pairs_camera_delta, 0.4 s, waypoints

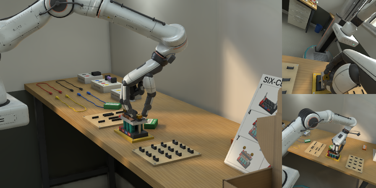R -7 65 1688, 4 97 23, -100 3 4, 15, tips 21 48 176, 34 86 178, 8 83 176, -14 61 79, -31 59 72. Camera 567, -3 -97 -24

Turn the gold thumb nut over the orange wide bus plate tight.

position x=+1 y=+1 z=-2 rotation rx=+2.3 ry=+32.5 rz=+7.9 grip=-15 thumb thumb_x=+3 thumb_y=+13 thumb_z=-4 index index_x=-2 index_y=-9 index_z=-3 middle middle_x=+0 middle_y=-3 middle_z=-1 ring ring_x=+0 ring_y=+0 ring_z=+0 little little_x=+1 little_y=+0 little_z=+0
